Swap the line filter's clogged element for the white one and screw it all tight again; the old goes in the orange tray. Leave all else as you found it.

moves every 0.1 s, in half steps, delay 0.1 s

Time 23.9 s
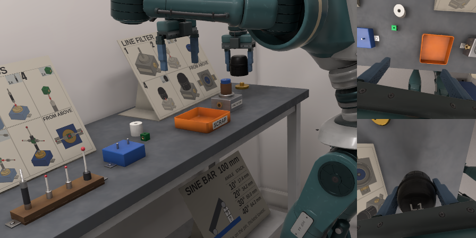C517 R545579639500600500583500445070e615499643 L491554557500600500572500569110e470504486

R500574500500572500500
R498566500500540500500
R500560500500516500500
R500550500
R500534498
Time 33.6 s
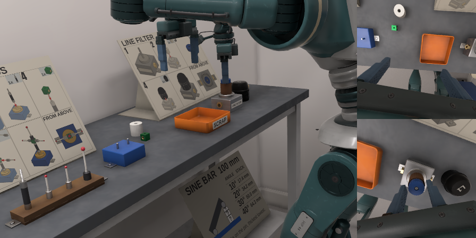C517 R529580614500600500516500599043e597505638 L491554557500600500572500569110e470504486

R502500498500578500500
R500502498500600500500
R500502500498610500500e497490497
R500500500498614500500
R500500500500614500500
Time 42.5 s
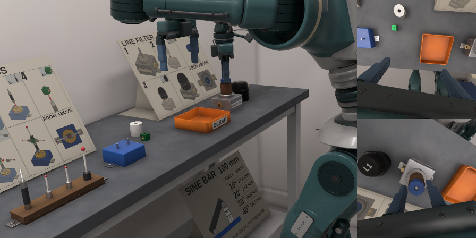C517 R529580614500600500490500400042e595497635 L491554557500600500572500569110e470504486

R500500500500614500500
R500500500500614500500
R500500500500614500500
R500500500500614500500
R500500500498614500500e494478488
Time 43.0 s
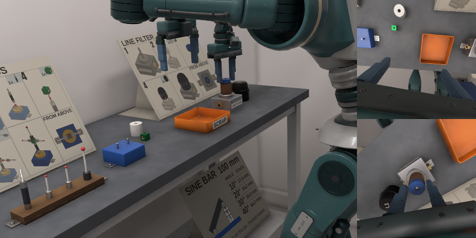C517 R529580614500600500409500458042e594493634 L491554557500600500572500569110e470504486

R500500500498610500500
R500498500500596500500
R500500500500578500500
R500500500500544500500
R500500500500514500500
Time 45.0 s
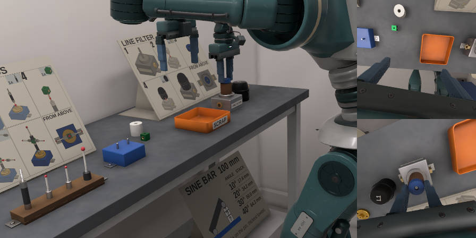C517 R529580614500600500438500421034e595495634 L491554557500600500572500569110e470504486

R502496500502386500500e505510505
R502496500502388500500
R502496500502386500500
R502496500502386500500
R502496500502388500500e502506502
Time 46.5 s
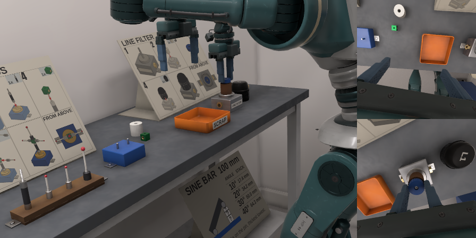C517 R529580614500600500555500583034e597504638 L491554557500600500572500569110e470504486

R500496500500402500500
R500496500502422500500
R500496500500456502500
R500496500500484500500
hold
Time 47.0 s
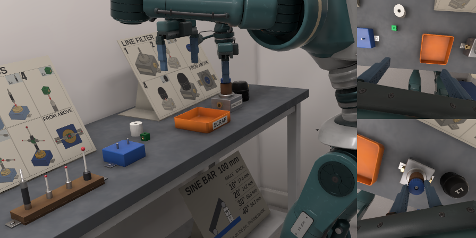C517 R529580614500600500502500600034e598506638 L491554557500600500572500569110e470504486

hold
R500500500
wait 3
R500500500500500500510
R500500500500500500509
hold
hold
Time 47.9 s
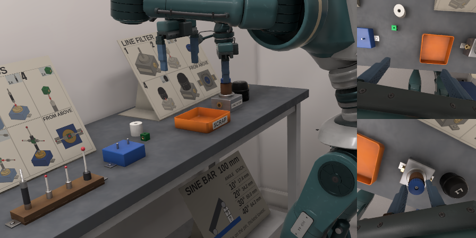C517 R529580614500600500502500600043e598506638 L491554557500600500572500569110e470504486

R500500500500504500500
R500500500500528500500
R500500500500560500500
R500500500500588500500
R500500500500604500500
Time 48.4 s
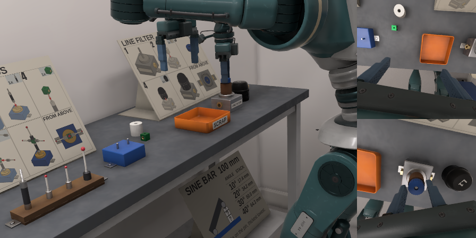C517 R529580614500600500531500595043e598506638 L491554557500600500572500569110e470504486

R500500500500612500500e498490498
R500500498498614500500
R500500498498614500500
R500500500500612500500
R500500502500612500500e498488498
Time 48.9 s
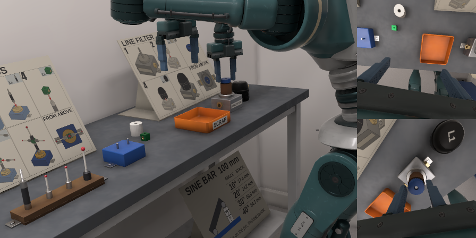C517 R529580614500600500599500513043e597504637 L491554557500600500572500569110e470504486

R500500500498612500500
R500500500498614500500
R500500500500614500500
R500500500500614500500e497484495
R502500500500612500500
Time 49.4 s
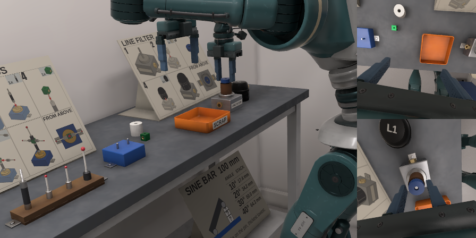C517 R529580614500600500569500428043e597502637 L491554557500600500572500569110e470504486

R500500500500612500500
R500500500498614500500
R500500500498614500500
R500500500500614500500e495480493
R500500500500614500500
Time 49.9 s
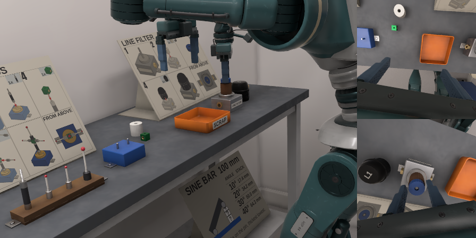C517 R529580614500600500474500403043e596499636 L491554557500600500572500569110e470504486

R500500500500614500500
R500500500498614500500
R500500500498612500500
R500500500500614500500
R500500500500612500500e494480490
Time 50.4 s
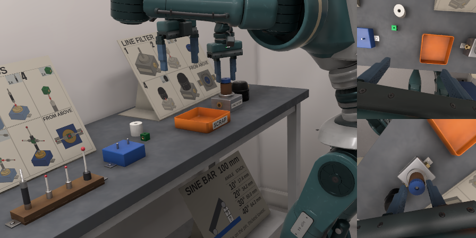C517 R529580614500600500401500484043e595494634 L491554557500600500572500569110e470504486

R500500500500600500500
R500500500498582500500
R500500500498550500500
hold
R500500500
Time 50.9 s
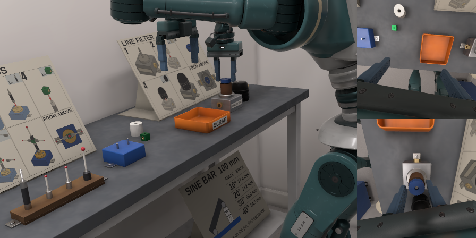C517 R529580614500600500410500543043e594491633 L491554557500600500572500569110e470504486

R500500500500500500476
hold
hold
hold
R502500500500496500500
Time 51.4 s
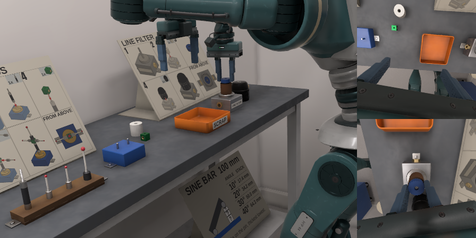C517 R529580614500600500410500543033e594491633 L491554557500600500572500569110e470504486

R502498500500470500500
R502498500502440500500
R500496500502412500500
R502496500502396500500
R502496498502388500500e505508505
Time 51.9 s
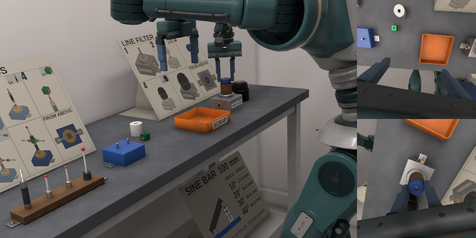C517 R529580614500600499401500485033e595494634 L491554557500600500572500569110e470504486

R502496498502388500500
R502496498502386500500
R502496498502386500500
R502496498502386500500
R502496500502386500500
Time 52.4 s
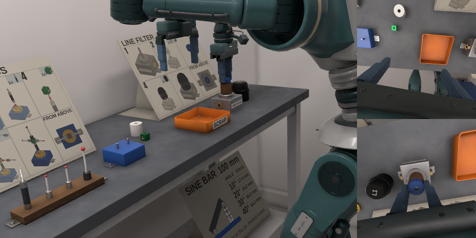C517 R529580614500600500452500412033e595497635 L491554557500600500572500569110e470504486

R502496500502386500500e503504503
R502496500502384500500
R502496500502386500500
R502496500502386500500
R502496500502386500500
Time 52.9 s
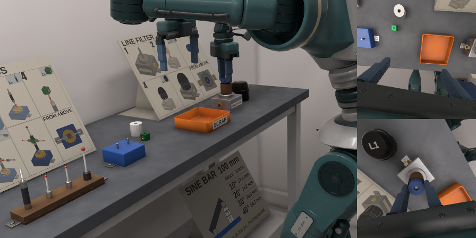C517 R529580614500600499560499420033e596501637 L491554557500600500572500569110e470504486

R502496500502386500500
R502496500502386502500e503506503
R502496500502386502500
R502496500502386502500
R502496500502386502500
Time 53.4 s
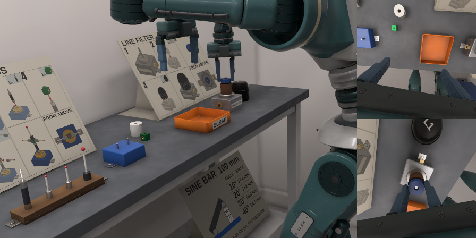C517 R529580614501600500599499511033e597504637 L491554557500600500572500569110e470504486

R502496500502386502500e505504503
R502496500502386502500
R500496500502386502500
R500496500500388502500
R500496500500398502500e502498500
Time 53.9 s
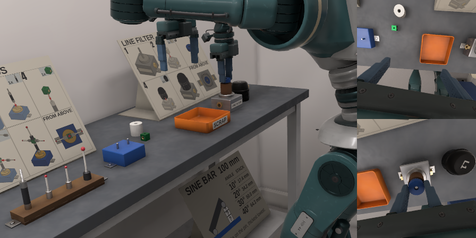C517 R529580614501600500550500587033e597506638 L491554557500600500572500569110e470504486

R500496500500416502500
R500496500500450502500
R500496500500480502500
hold
R500496500500500500500
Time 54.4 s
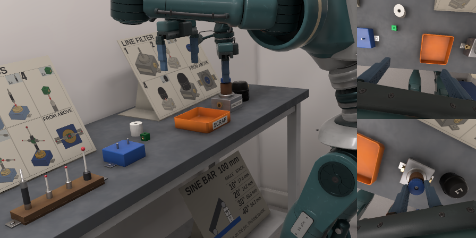C517 R529579614500600500501500600033e598506638 L491554557500600500572500569110e470504486

hold
hold
R500500500
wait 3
R500500500500500500510
R500500500500500500509
hold
hold
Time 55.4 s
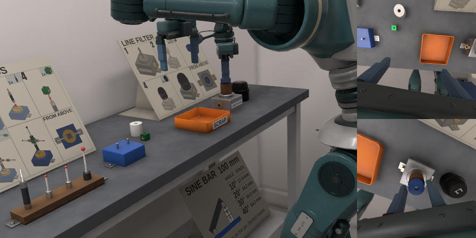C517 R529579614500600500502500600042e598506638 L491554557500600500572500569110e470504486

hold
R500500500500522500500
R500498500500554500500
R500498500500584500500
R500500498500602500500
R500502500498610500500e498488498
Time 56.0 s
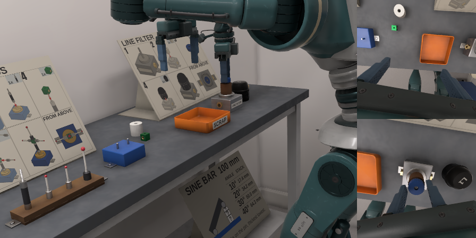C517 R529579614500600500536500593042e598506638 L491554557500600500572500569110e470504486

R500500500498614500500
R500500500500614500500
R500500500500614500500
R500500500500614500500
R500500500498612500500
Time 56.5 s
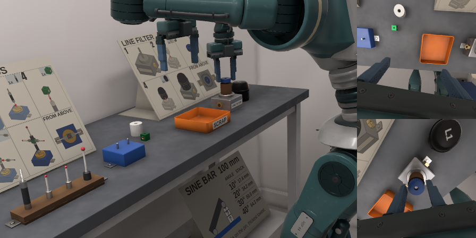C517 R529579614500600500598500517042e597503637 L491554557500600500572500569110e470504486

R500500500498612500500e498490498
R500500500500614500500
R500500500500614500500
R502500500500614500500
R500500500500614500500e499484496
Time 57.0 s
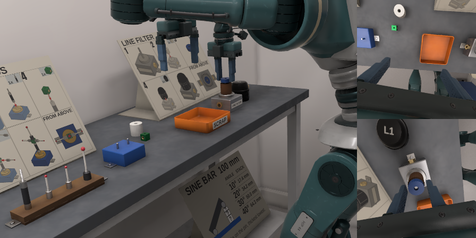C517 R529580614500600500557500418042e597501637 L491554557500600500572500569110e470504486

R500500500500612500500
R500500500498612500500
R500498500498614500500
R500500500500614500500e495482493
R500500500500614500500
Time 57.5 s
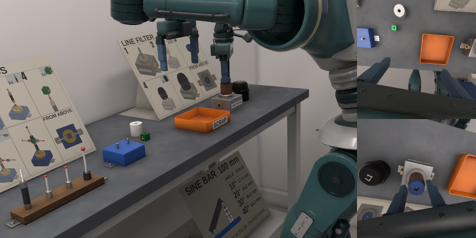C517 R529579614500600499468500405042e596498636 L491554557500600500572500569110e470504486

R500500500500612500500
R500500500500612500500
R500500500498614500500
R500500500498614500500e494478490
R500500500500604500500
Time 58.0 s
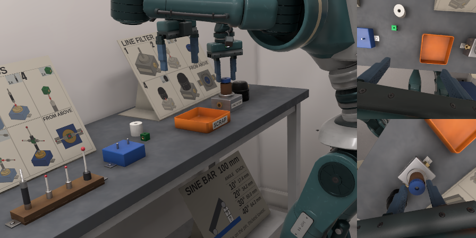C517 R529579614500600500401500490042e595493633 L491554557500600500572500569110e470504486

R500500500500588500500
R500500500500558500500
R500500500500524500500
hold
R500500500500500500477
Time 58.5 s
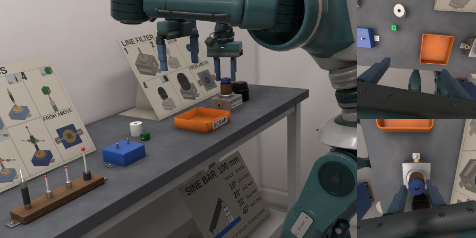C517 R529579614500600500410500543042e594490632 L491554557500600500572500569110e470504486

hold
hold
hold
R502500500500498500500
R502498500500476500500
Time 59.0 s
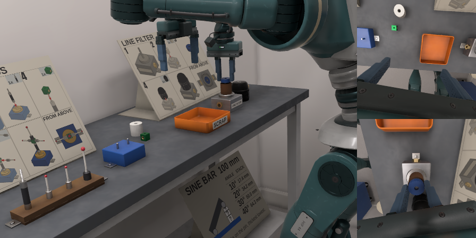C517 R529579614500600500410499543034e594490632 L491554557500600500572500569110e470504486

R502498500500446498500
R500498500500418500500
R500496500500398500500
R502496498500388500500
R502496498502388500500
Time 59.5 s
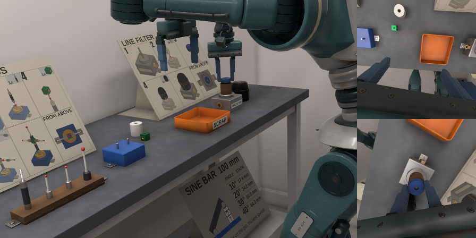C517 R529579614500600500402500479034e595495634 L491554557500600500572500569110e470504486

R502496498502388500500e503510505
R502496498500386500500
R502496498500386498500
R502496500502386500500
R502496500502386500500
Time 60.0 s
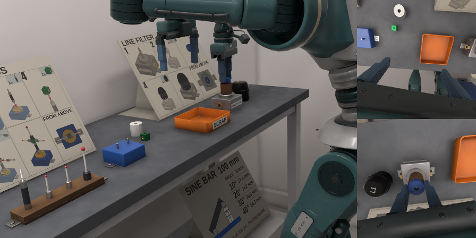C517 R529579614500600500468500405034e596499636 L491554557500600500572500569110e470504486

R502496500502388500500e502508502
R502496500502386500500
R502496500502386500500
R502496500502388500500
R502496500502388500500e503506503
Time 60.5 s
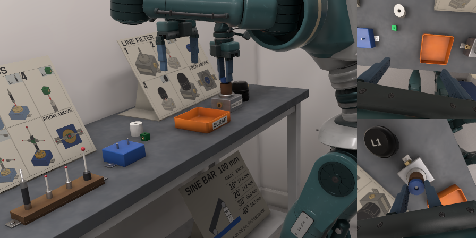C517 R529579614500600500557500418034e597501637 L491554557500600500572500569110e470504486

R502496500502386500500
R502496500502386500500
R502496500502386500500e505506503
R502496500502386502500
R502496500502388502500
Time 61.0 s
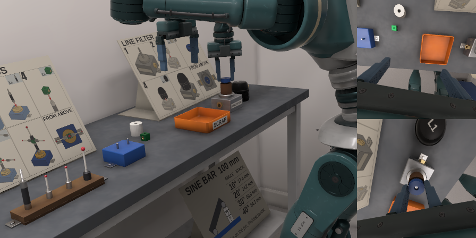C517 R529579614500600500598500518034e597504638 L491554557500600500572500569110e470504486

R502496500500386500500e500500500
R502496500500386500500
R502496500500388500500
R502496500502398500500
R500498500502410500500
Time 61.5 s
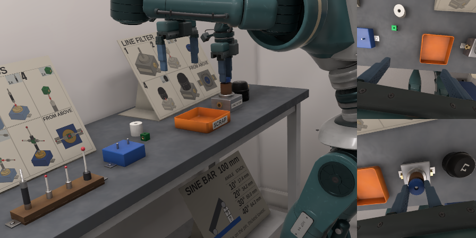C517 R529579614500600500536500593033e598506638 L491554557500600500572500569110e470504486

R500500500500442500500
R500502500500476500500
hold
hold
R500482500
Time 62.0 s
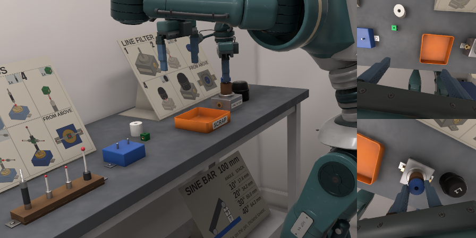C517 R529579614500600500502500600033e598507638 L491554557500600500572500569110e470504486

R506464499500502500500
R530458503500508500500
R558466507500512500500e554472516
R582486511498514500500
R591510513498514498500
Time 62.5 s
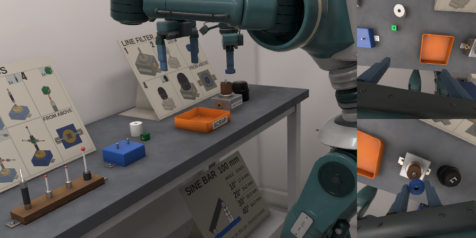C517 R538571615499600500508500600033e609501641 L491554557500600500572500569110e470504486

R580542510500516498500
R558570507500516498500
R530586503498514500500
R510588500498512500500
R500580500500508500500e485532501
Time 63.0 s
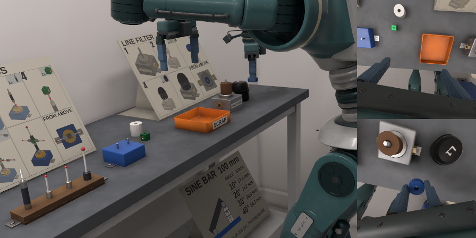C517 R553584617500600500520500598033e619507644 L491554557500600500572500569110e470504486

R498568500
R500554500
R502546500
R500530500
R500516500
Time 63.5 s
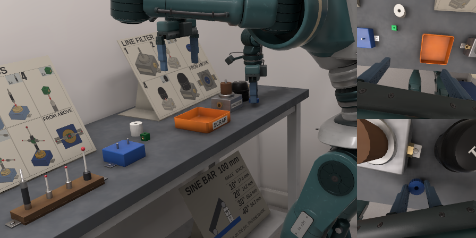C517 R553602617500600500524500597033e615516644 L491554557500600500572500569110e470504486

R500506500
hold
hold
R500500500500500500514 L509504514500500500497
R500496500 L522510530500500500489
